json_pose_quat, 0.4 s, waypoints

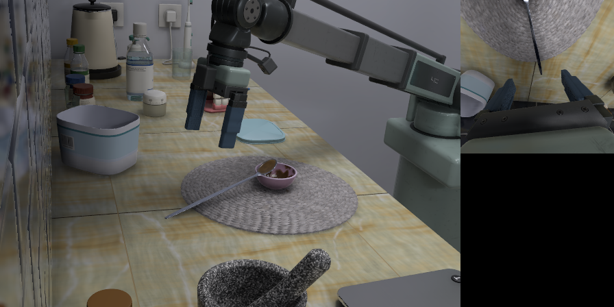R 872 441 1055, 18 7 -98, -37 93 0, 93. Camera 1123 1359 1397, -28 -88 -37, -96 28 6
{"arm": {"position": [0.872, 0.441, 1.055], "rotation": [0.095, -0.185, 0.978, 0.018], "gripper": 0.093}}

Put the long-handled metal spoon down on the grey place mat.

{"done": true}
